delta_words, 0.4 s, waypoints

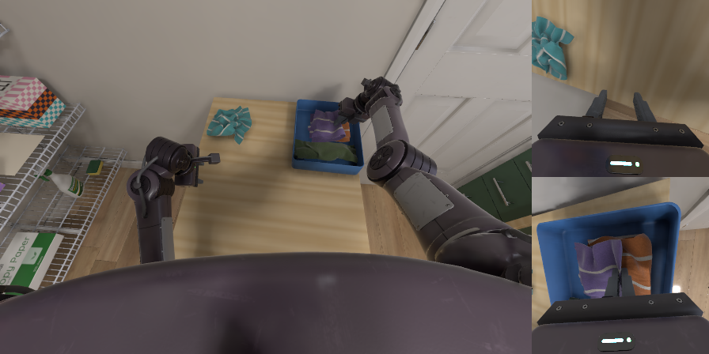R 287 635 600, -32 92 24, 94 34 -4, 4. L -210 577 338, 3 94 34, 0 34 -94, 48. Base. Camera 1434, 0 87 49, 100 0 0

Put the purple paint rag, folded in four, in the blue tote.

R near 1 tipaway 0 open 18 L tipaway 0 B500500500
